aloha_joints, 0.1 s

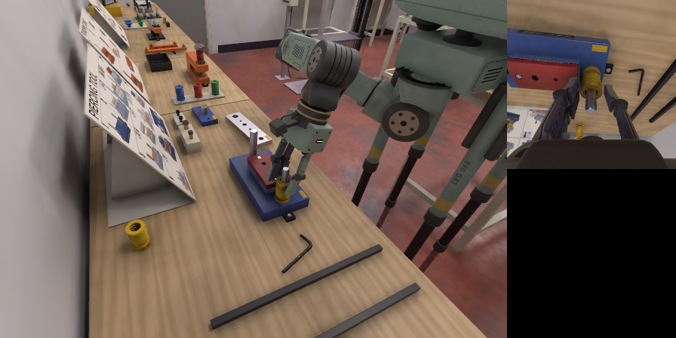R joints 62 104 -64 130 -78 93 65, 619 41 86, 29 2 -96, -10 100 -1, 43. Torso joints 585. Base. Camera 870 406 477, -33 -69 -64, -91 41 3
[1.090, 1.816, -1.124, 2.264, -1.366, 1.628, 1.142, 0.36, 0.585, 0.000, 0.000, 0.000]

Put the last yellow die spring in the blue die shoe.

[1.089, 1.822, -1.112, 2.256, -1.354, 1.635, 1.139, 0.36, 0.585, 0.000, 0.000, 0.000]
